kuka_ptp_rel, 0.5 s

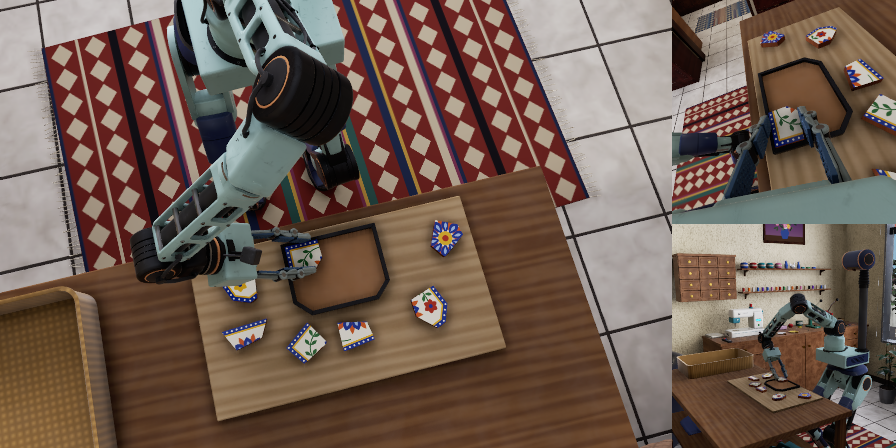R joints -11 58 -52 112 -103 -94 -169, 441 -17 52, 7 73 -67, 99 -11 0, 48. Torso joints 301. Camera 638 -12 1062, -23 7 -97, 27 96 1

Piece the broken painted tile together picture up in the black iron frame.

PTP_REL {A1 0.22, A2 0.13, A3 0.17, A4 -0.02, A5 0.22, A6 0.02, A7 -0.12}
GRIP(63.3)
